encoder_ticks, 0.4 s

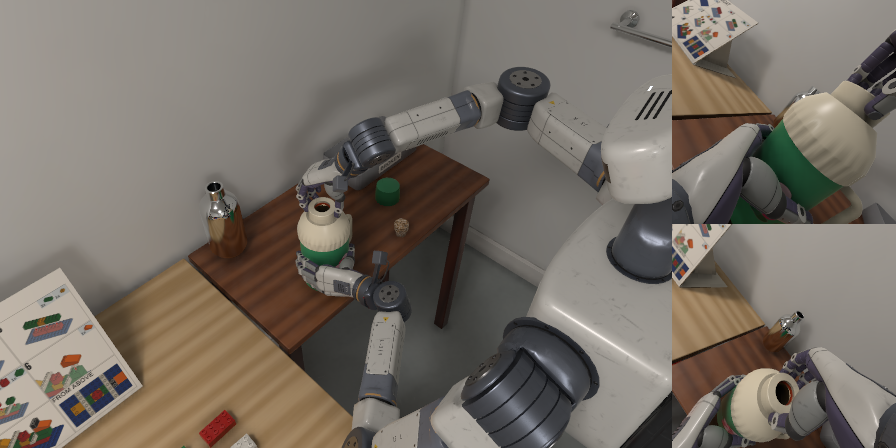R joints 94 19 -93 90 64 -66 57, 613 27 228, -1 0 -100, 94 34 0, 52, tips 12 15 124, 22 81 125, 4 82 125, -13 75 122, -27 76 109. L joints 23 17 -58 97 -47 -63 159, 610 27 87, 81 -54 -25, -56 -83 -2, 96, tips 18 13 123, 23 -109 121, 6 -108 125, -11 -107 122, -28 -105 102. Torso joints 668. Base. Camera 8 562 1010, 51 -48 -72, -71 -70 -3
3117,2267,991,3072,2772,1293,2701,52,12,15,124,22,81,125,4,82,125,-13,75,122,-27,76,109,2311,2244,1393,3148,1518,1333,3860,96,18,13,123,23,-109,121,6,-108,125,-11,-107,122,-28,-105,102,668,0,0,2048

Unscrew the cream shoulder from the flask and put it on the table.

3070,2298,1056,2950,3112,1415,1977,37,16,54,113,21,58,121,4,68,122,-13,74,122,-27,77,109,2308,2246,1394,3148,1528,1338,3864,91,13,-30,124,22,-74,126,5,-82,126,-11,-92,125,-28,-105,102,667,0,0,2048
